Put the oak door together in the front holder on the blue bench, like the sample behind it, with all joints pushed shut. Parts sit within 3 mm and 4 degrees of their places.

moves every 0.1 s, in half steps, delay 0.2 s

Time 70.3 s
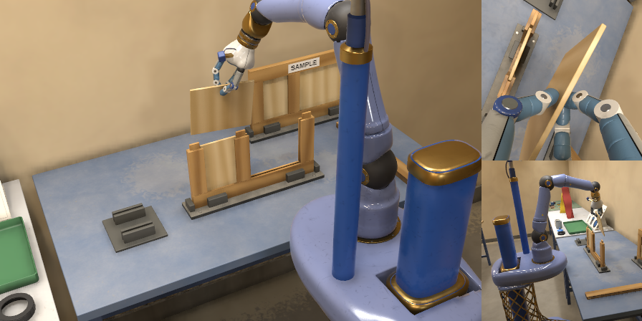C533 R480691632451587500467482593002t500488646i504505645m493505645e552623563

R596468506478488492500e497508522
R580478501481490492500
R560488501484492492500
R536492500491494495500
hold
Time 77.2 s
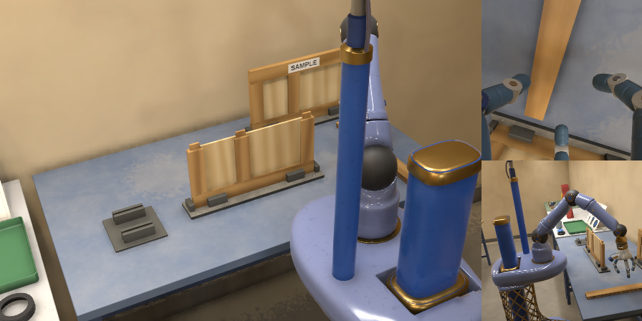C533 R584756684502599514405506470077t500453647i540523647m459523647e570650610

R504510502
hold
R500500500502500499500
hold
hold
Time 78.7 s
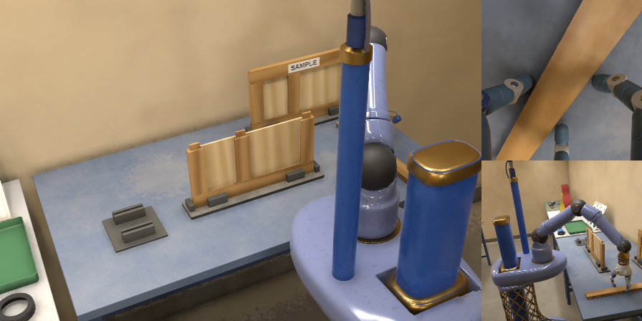C533 R591772679499600500409500458070t500457646i538522646m463522646e574659617

hold
R500500500t500503500i498499500m502499500
Rt500509500i493496500m507496500
Rt500503500i499499500m501499500
Rt500506499i492496499m508496499
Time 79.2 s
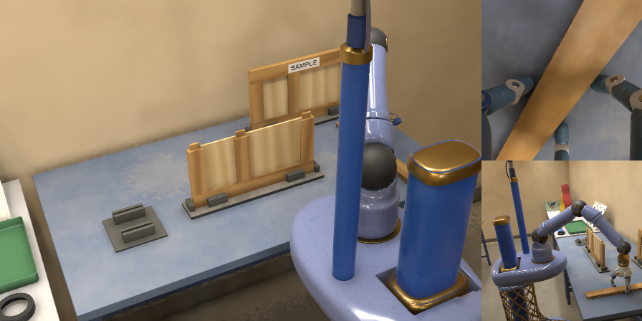C533 R591773679499600500409499458066t500459647i536521647m464521647e574660617

Rt500511497i486492496m514492496
Rt500517495i479488493m521488493
Rt500517495i484489494m516489494
Rt500521494i488487495m512487495
R500496500t500522493i494487497m506487497
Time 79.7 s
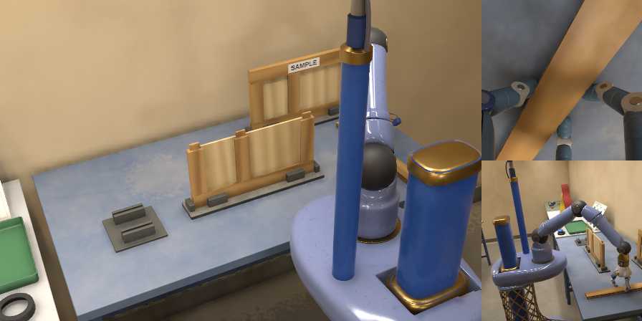C533 R591773679499600500409499458045t500463646i521517644m479517644e575660617

R500490500t500520494i496486497m504486497
R500484500i496485496
R500474500i496484496m503485496
R500462500
R500454500i489489494m510489494
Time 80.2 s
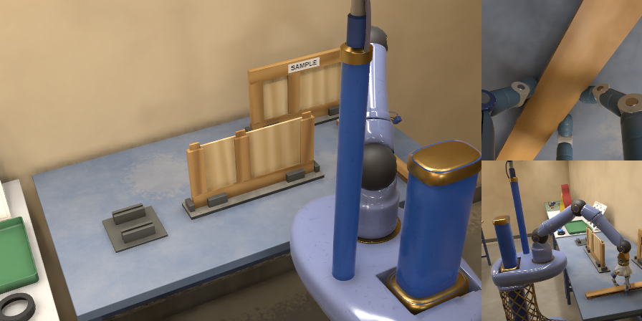C533 R591771679499600500409499458044t500463646i521517644m480517644e574659617

R500456500
R500472500
Rt500519495i493490496m507489496
Ri495490497m504489498
Rt500518495i497490497m503490498
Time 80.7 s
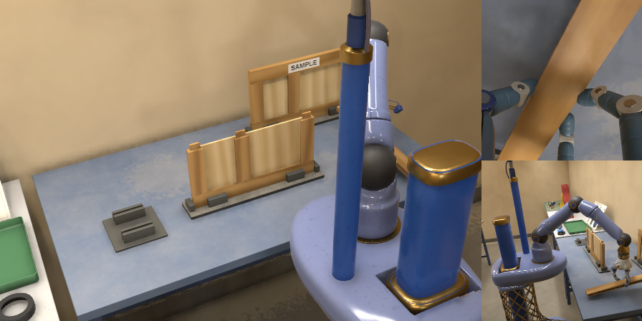C533 R591762679499600501409499458040t500463647i517517643m483517642e574654613

R499494498t500517496i498490498m502490499
R485480491504502499500t500516496i500490498m501490498
R468460482508506497500t500515496i500491499m500490499
R451438470512510496500t500514496i501491499m499491499
R437424463516512495500t500513496i502492499m498491499
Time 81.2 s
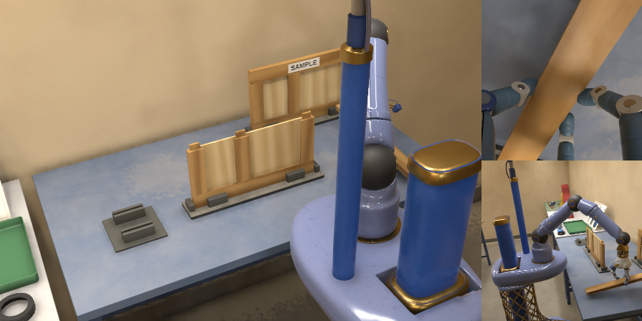C533 R588758677500600504409502460041t500462647i518517644m483517644e572649609

R427412456518514496500t500513497m497491500
R422406452519514498500t500513497i502492499
R419406452519516498500t500514497i500491499m498491499
R420406454517516499500
R418406450517516502500
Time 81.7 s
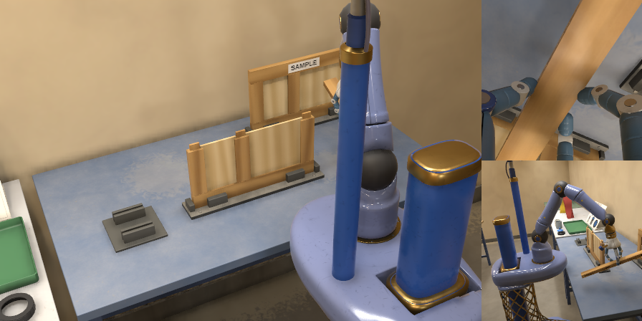C533 R569735665505598521404511474043t500462647i519517644m481516644e561629584

R416410449515518503500
R416412449514518504500i501491498
R416414449515516506500
R414414446516518508500t500513496i502492498m498492499
R414420443515518509500
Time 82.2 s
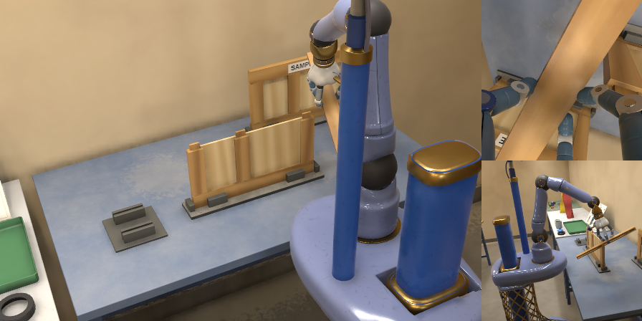C533 R548713653506594535401510490043t500462647i519516644m481516644e562622561

R410422441513518510500t500515496i500491498m499491499
R406426436513518513500t500518495i497489497m502490497
R407436433511518514500t500520494i494488496m505488496
R406446429511518514500
R404460423511518517500i495488496m503488497
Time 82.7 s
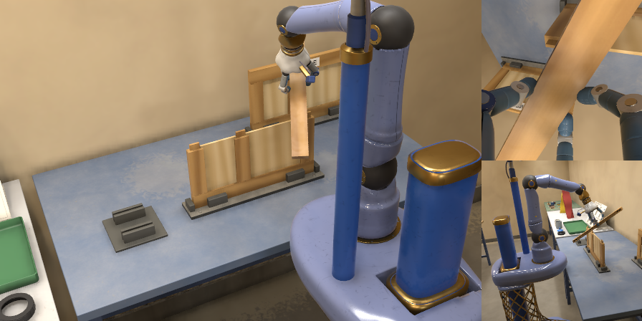C533 R525692636504588547400501508042t500462647i519516644m482516643e570620544

R402478417512518519500i496488496
R406508413512518521500
R411534413511518524500
R413552416510516525500
R417562423509516528500
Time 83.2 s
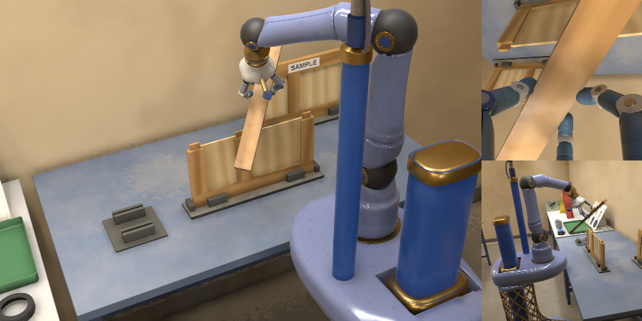C533 R497689612498582558406480526041t500461647i518516644m482516643e569620540

R416570429511516530500
R414576436510514533500i497488497m502488498
R413580444510512535500
R413584451511512537500
R411588458512512541500e381534543
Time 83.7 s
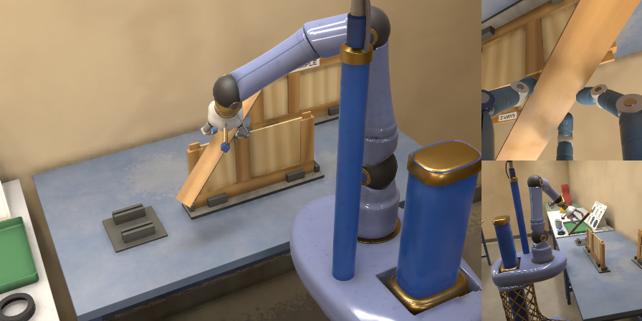C533 R474708594486572567420451536041t500461647i519515644m482516644e553621550

R412590465515510544500
R412592470518506549500t500519495i498489498m500489498
R412594475521504552500
R417590479524500553500
R424586481526498553500t500518495i499490497m498489498
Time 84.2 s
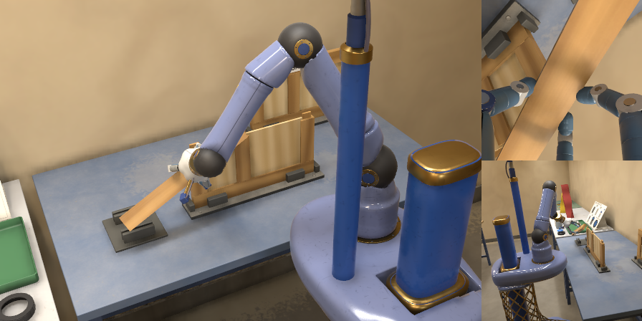C533 R450732585467551580451419532042t500461647i519515644m483516644e517637557

R435576482528494552500i500491498m497490499
R442572485530492548500t500517496
R454566487527492540500t500518495i499490498m499489498
R468558492522492531500t500519494i498489497m500488497
R485534497514494517500
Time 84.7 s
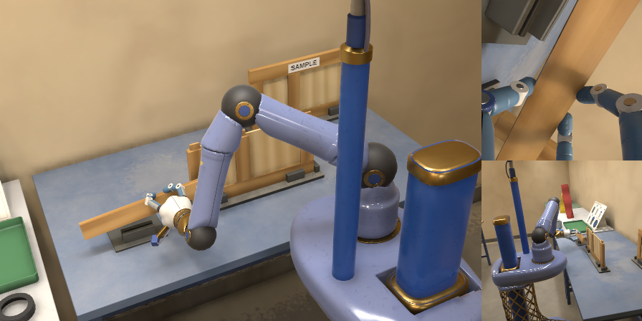C533 R433750581451515586489401510042t500461647i519515644m482515644e493663550

Rt500520494i498489497
Rt500522494i496488497m502488497
Rm503487497
hold
R500498500501500502500i496488496
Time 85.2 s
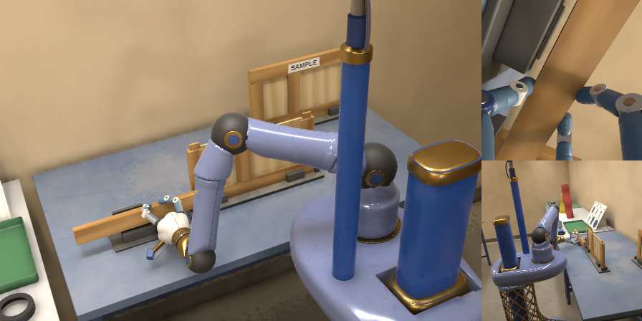C533 R430756580447502585499400502041t500460647i519514644m482514643e487678546

R500502500502500503500
R500510500507500505500i498489497m501488497
R501512502507500505500
R500510500
R500506500
R501506502t500521494m500488497
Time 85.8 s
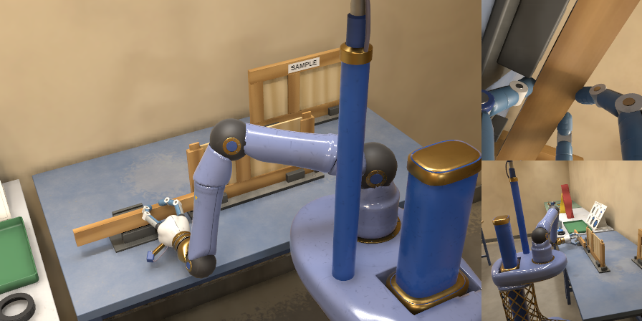C533 R430757580447498585502400499041t500460647i519514644m482514643e485683545

R501504502
hold
R500502500
Rt500522494i498488497m502487497
hold
